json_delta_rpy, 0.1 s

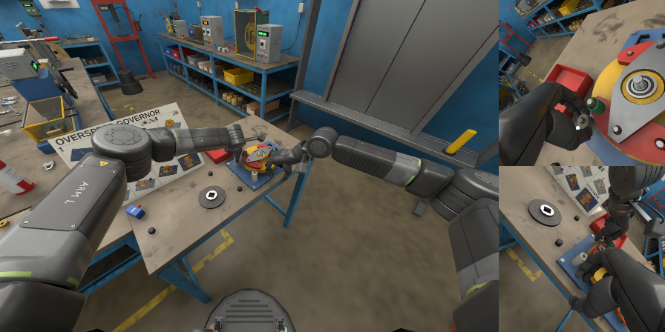R 494 -108 100, 1 0 -100, 52 85 1, 30, tips 15 24 125, 24 69 125, 6 69 125, -10 41 66, -21 39 60. L 646 57 57, 2 2 -100, -98 -17 -2, 16, tips 14 -30 124, 23 -61 125, 6 -61 125, -11 -43 56, -22 -42 51. Base. Head 0 45. Camera 76 -1 578, 70 0 -71, 0 -100 0

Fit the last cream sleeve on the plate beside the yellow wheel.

{"left": {"position": {"x": 0.5, "y": 0.1, "z": 0.1}, "grip": 0.01, "thumb": {"thumb_x": 1.0, "thumb_y": -0.6, "thumb_z": -0.1}}}
